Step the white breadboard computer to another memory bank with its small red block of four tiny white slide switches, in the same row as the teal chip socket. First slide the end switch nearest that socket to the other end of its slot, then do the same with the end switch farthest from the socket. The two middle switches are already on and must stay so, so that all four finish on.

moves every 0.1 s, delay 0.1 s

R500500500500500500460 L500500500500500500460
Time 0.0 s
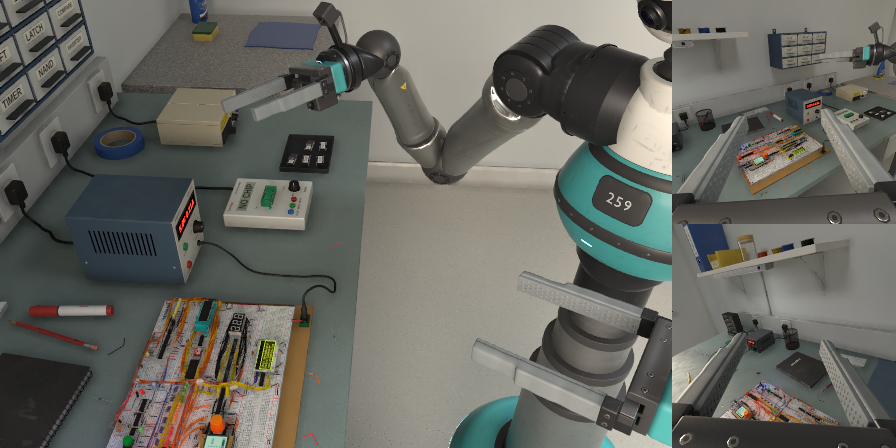C538 R464588426421507439443527577080e546640479 L531589337420507559559495581080e638617309

R497506499501500498460 L495506503499500499460
R491515496503501494460 L486516507499500498460
R485525493505501490460 L476527510498499496460
R482533491507502487460 L468535513496498495460
R481538490508503485460 L465540515495498493460
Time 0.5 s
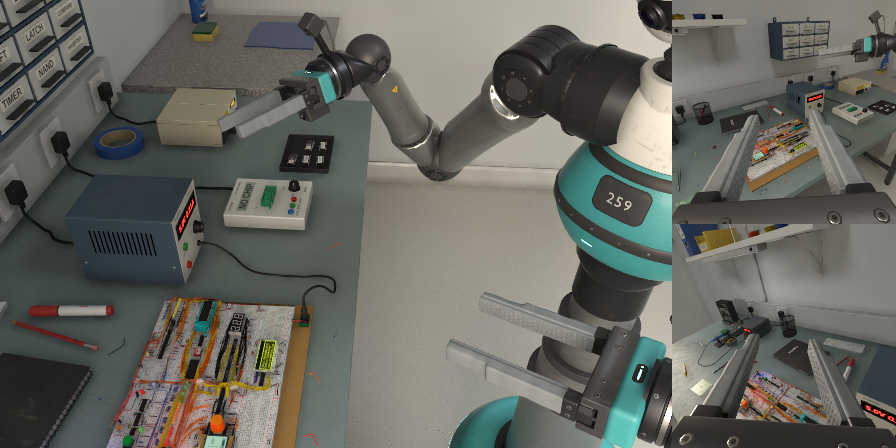C538 R459595424422518441447529579049e544639479 L524598340420512558558495581049e634618309

R482540489508503485460 L465541516495498492460
R484540488509504486465 L465541515495498491465
R487541487510505487500 L465541515494498491500
R489542486510506487500 L465541515493498490500
R491543485509506487500 L465541515493497489500
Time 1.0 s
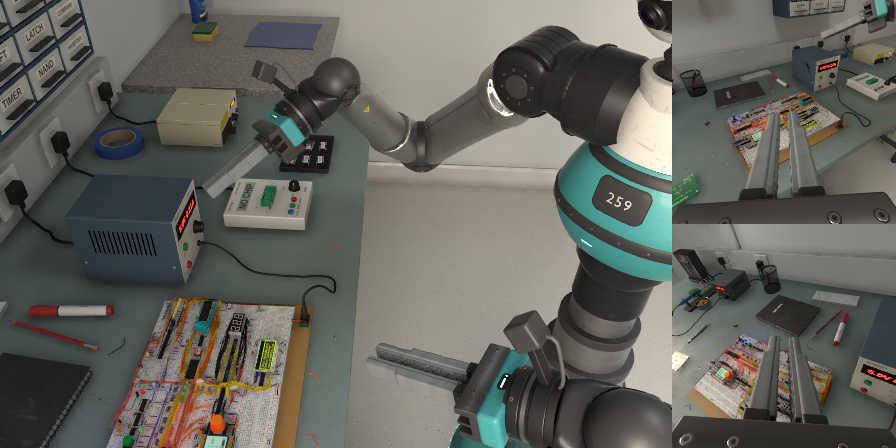C538 R451618417426548453461527588004e535634480 L505620349421530554555495583004e618622311

R494542485509507488500 L466541514492497488500
R496543484510508489500 L466542514491497487500
R499543482510509489500 L466542514491497487500
R501543481509509490500 L467542515491497486500
R504542480509510491500e485502475 L468541514490496485500
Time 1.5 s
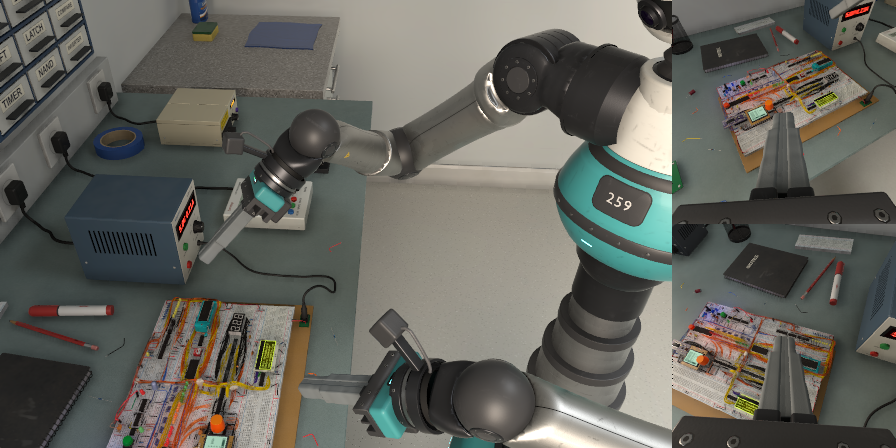C538 R448641409433569474480516597000e525633472 L486642357429554544550496586000e597622317

R506542480509511491500e482496478 L468540513489496485500
R507539482508511492500e482493480 L471537512490496486500
R508535483507510493500e484493480 L476531510491497487500
R509528486505508495500e486493483 L482524507493497489500
R507521489504506496500e489494487 L486518505495498492500
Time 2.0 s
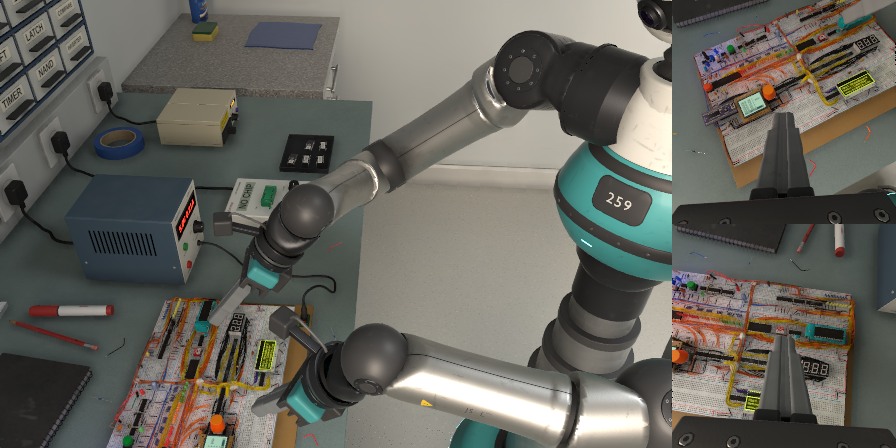C538 R451661400440580498501503600000e517632460 L471661364444578529544499590000e573617332

R505512494502504497500e493496491 L492512503497499495500
hold
R501501499500500500500 L500501500
hold
hold
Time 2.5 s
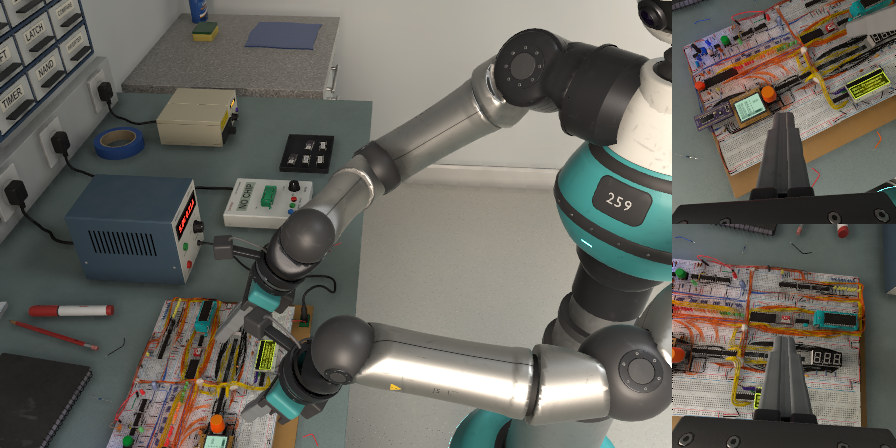C538 R452665398443582504507500600000e514630456 L468665365448582525543500590000e566613340

R492504502e496494502 L500505500
R478509506e490486505 L500514501
R473512508e488484506 L499519501
R480512506e492489503 L499517501
R489510503e496495501 L500513500
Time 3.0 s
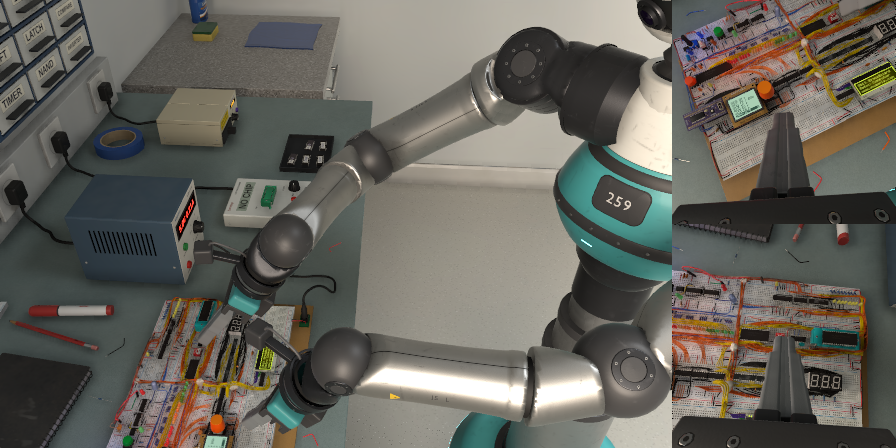C538 R444670401443582504507500600000e511626457 L468671365448582525543500590000e566615342

R494507502e498497501 L500510500
R498505501e499498501 L500506500
L500502500499500500500
hold
hold
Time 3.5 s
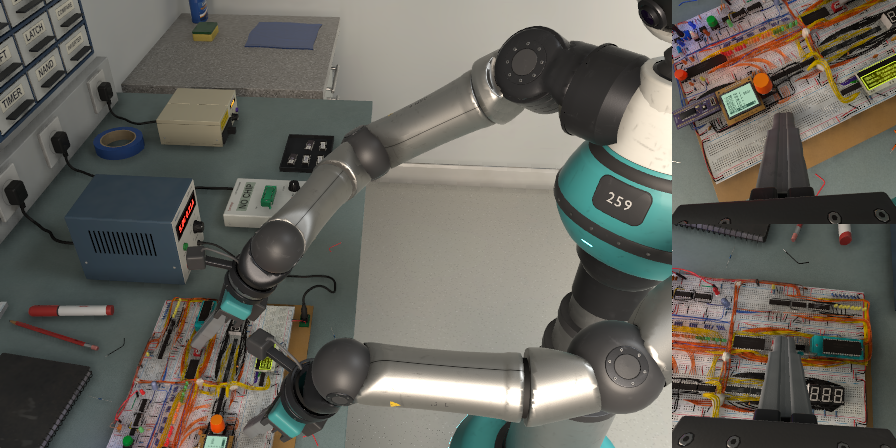C538 R442672401442582504507500600000e509624458 L468675365448582524543500590000e566616344

hold
R500500500 L501501500
L503503500
L504505499
L505507499
L505508499
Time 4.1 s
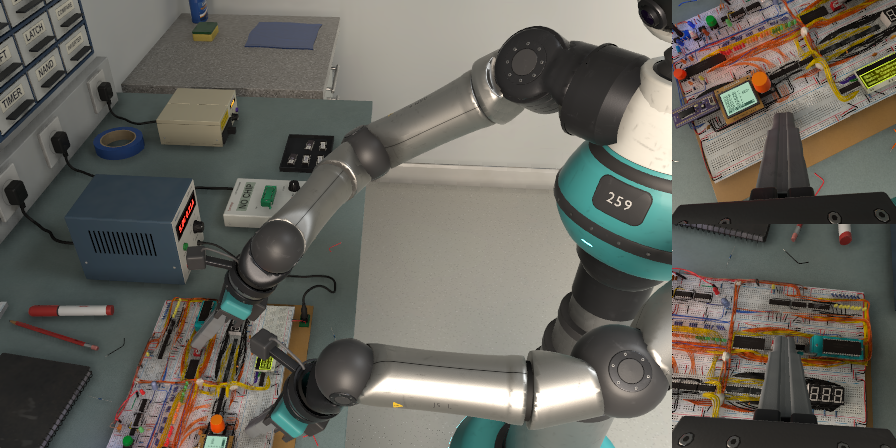C538 R442672401442582504507500600000e509624458 L468675365447581524543501590000e566617343

hold
hold
L505509499
R499501501500500499500 L506510499
R499502502 L507511499
R499502502 L507512499
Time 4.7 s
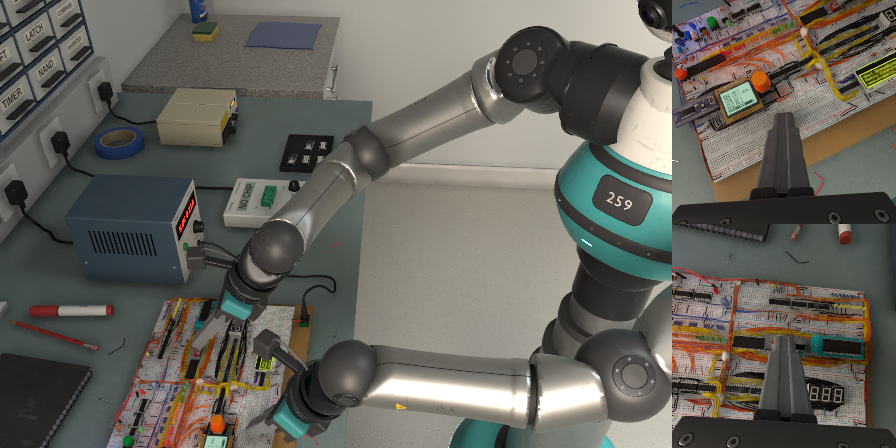C538 R442672402443582504507500600000e509624458 L469675365446581525543501590000e567618342

R500502501
R500502500
R500502500 L507513499
R500502499
R499502499
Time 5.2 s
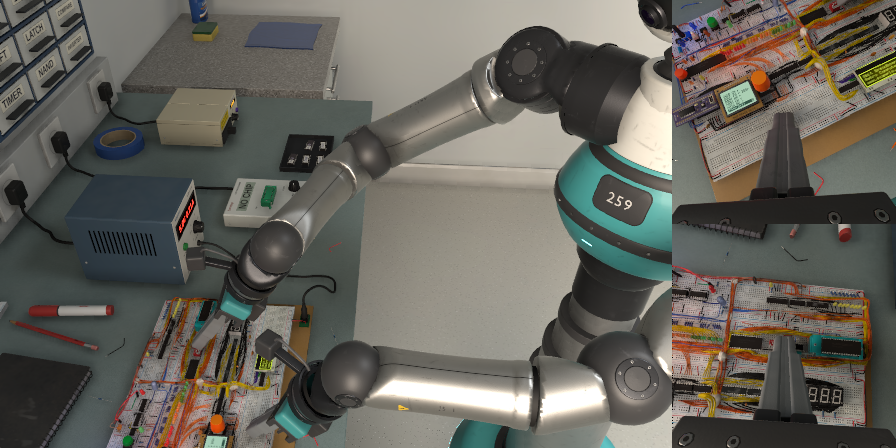C538 R442673402443582504507500600000e510624458 L469675365445580525543501590000e568618342

R500500500
hold
R499500500
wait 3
R498501499 L507514499
R497501500
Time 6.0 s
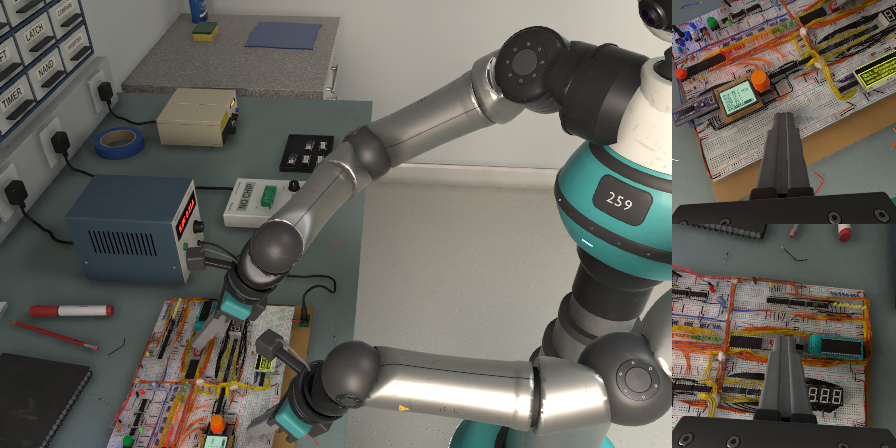C538 R442673402443582504507500600000e509624458 L469675365445580525543501590000e568618342

R497501500
R496501500
R495501500
R494501500
hold
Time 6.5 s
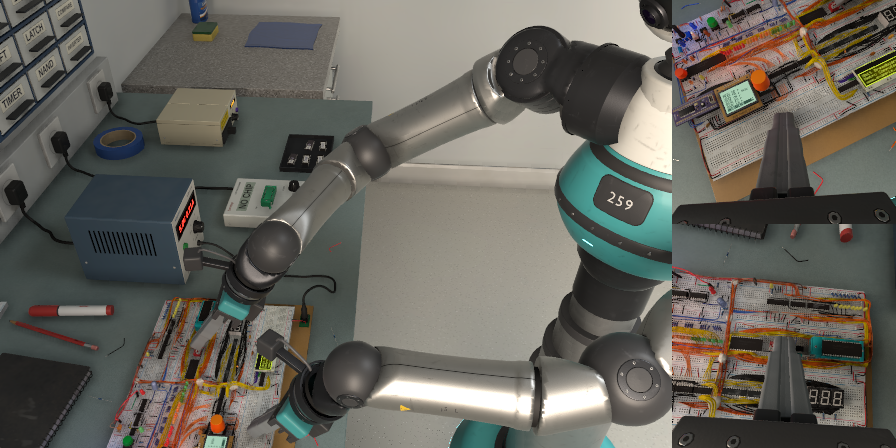C538 R441673402444583504507500600000e509624458 L469675365445580525543501590000e568618342

R495501500
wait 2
R497499500
R499498500
R500498496
R501497491
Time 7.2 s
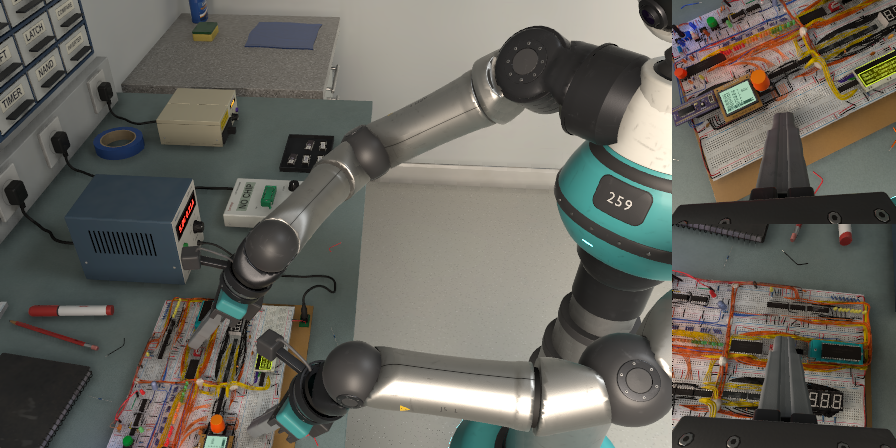C538 R441673402443582504507500600000e509624457 L469675365445580525543501590000e568618341

R501498487
R501500487e497499491
R501502490e496496494
R500501494e496496497
R500501497e498498499
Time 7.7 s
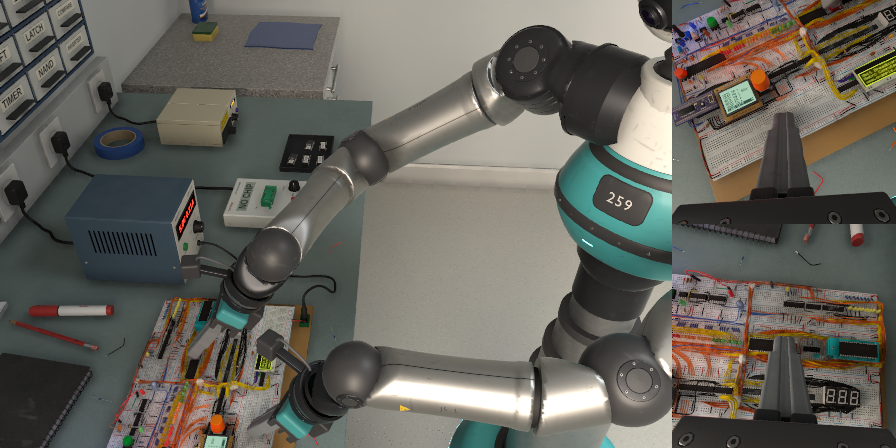C538 R441672397443582504507500600000e508623453 L469675365445580525543501590000e568618341

hold
L507515498
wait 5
R499501500
hold
hold
R500501499
R500501500
R500502502
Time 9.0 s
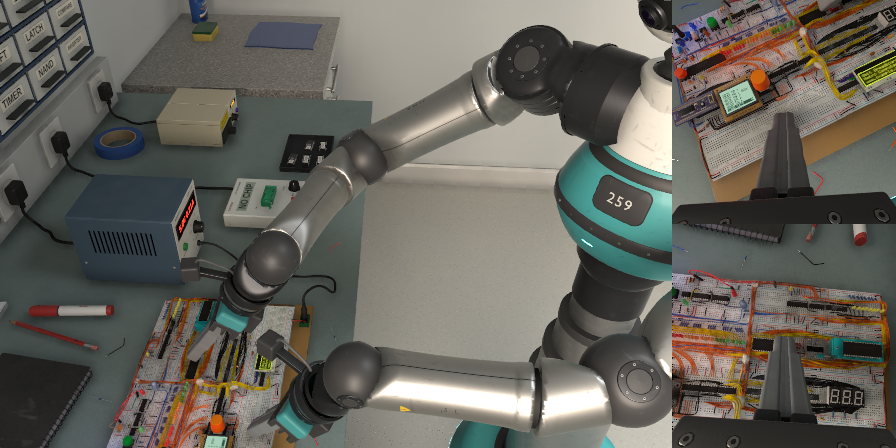C538 R441672396443582504507500600000e507623453 L469675365445580525543501590000e568619341

R499503503
hold
R499502499
R500502499
R500502499
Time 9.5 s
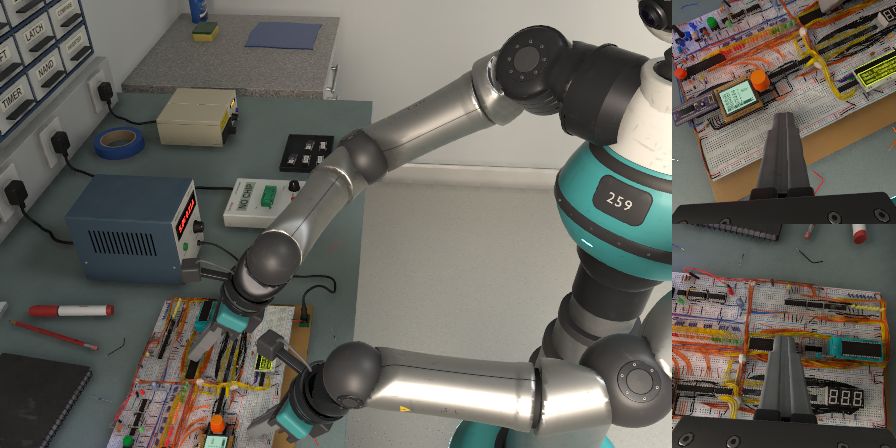C538 R441673397443582504507500600000e507623453 L469675365445580525543501590000e568619341

R500501500
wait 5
R498501499
R497501499
R496501500
R495501500
R494501500
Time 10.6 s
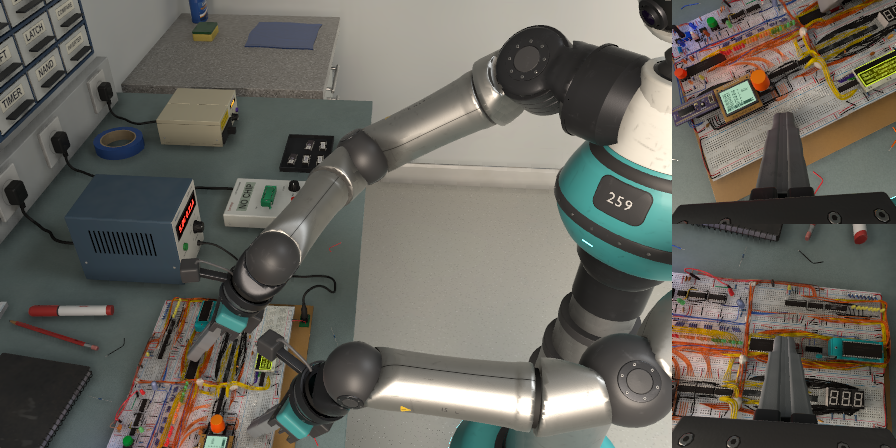C538 R441673397443582504507500600000e507623453 L469675365445580525543501590000e568619341

hold
R495501500
hold
R494501500
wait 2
R496499500 L504512499
R498497500500500500500 L502507499
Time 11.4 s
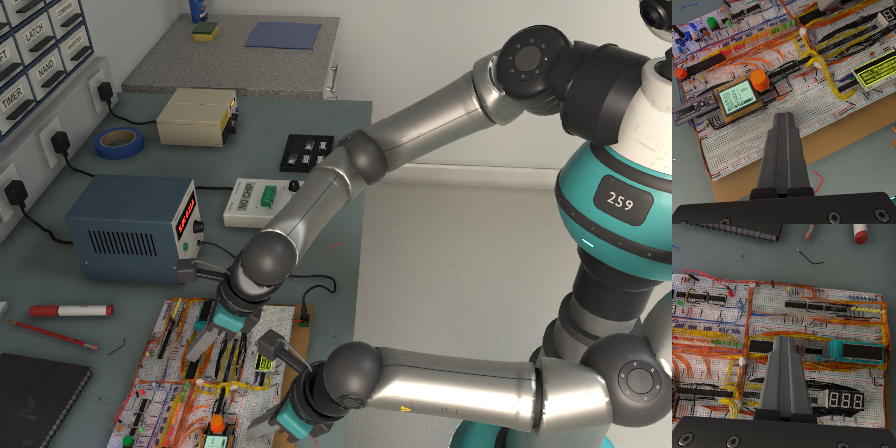C538 R441673397444583504507500600000e507623452 L469675365445580525543501590000e568619341

R501491500 L500499499
R505483499500500500540 L500487499500500498540
R510473499500500500540 L504471497500500499540
R514466499500500500540 L511461494500500499540
R517462499500500500540 L515457492500500500540
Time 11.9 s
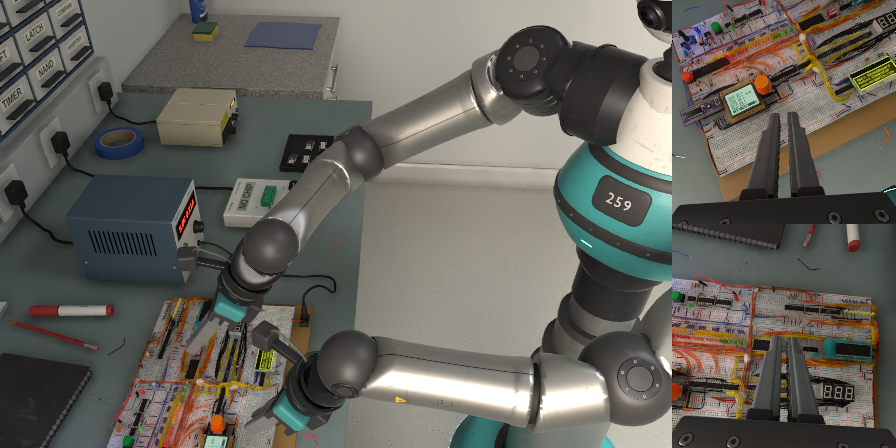C538 R443666396444583504507500600009e506621454 L470669365448582525543500590012e568616339

R519464499500499500540e491482507 L517458492500500500540e512496479
R518469499500500500540e490479507 L516463493500500500540e510502489
R516476500500500500540e492481504 L514471494500500500540e507506496
R512484499500500500535e494487502 L510482495500500499532e505506500
R508491500e496492501 L507490496e503504500
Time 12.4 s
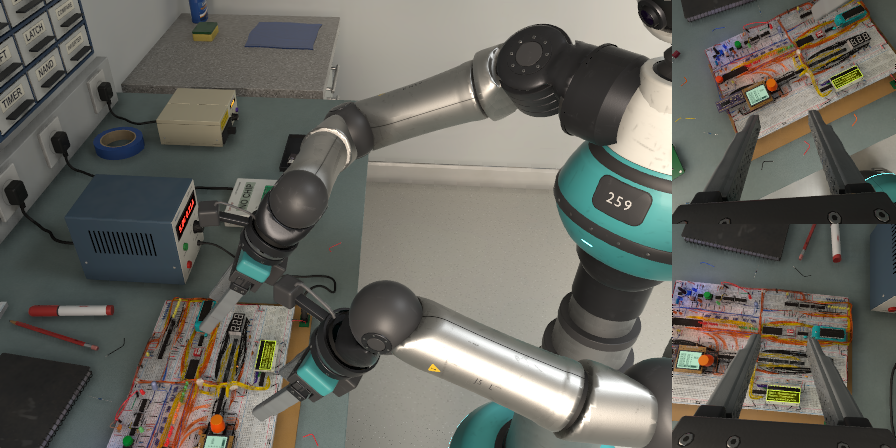C538 R452649396444583504507500600054e502612457 L478649361448582524543501590057e573616331

R504496500 L503496499500500500500
hold
hold
hold
hold
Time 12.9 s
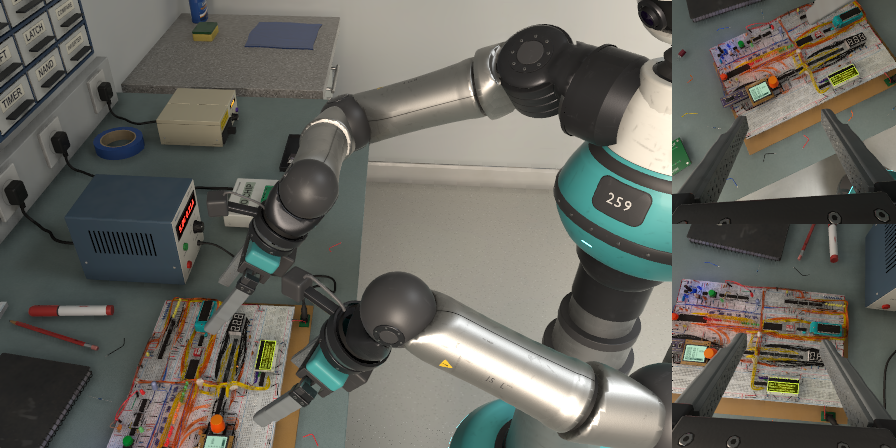C538 R454646396444583504507500600080e501610458 L480646360448582524542501591080e574617331

hold
hold
hold
hold
hold
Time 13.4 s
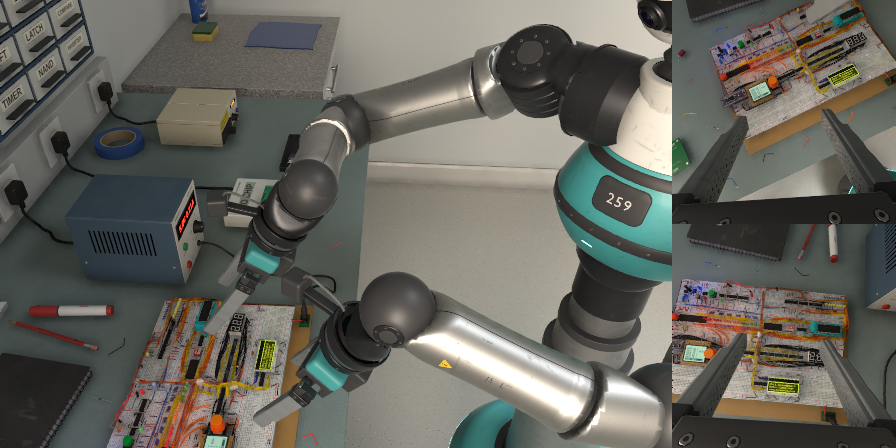C538 R454646395444583504507500600080e501610457 L480646360448582524543500591080e574617331

done
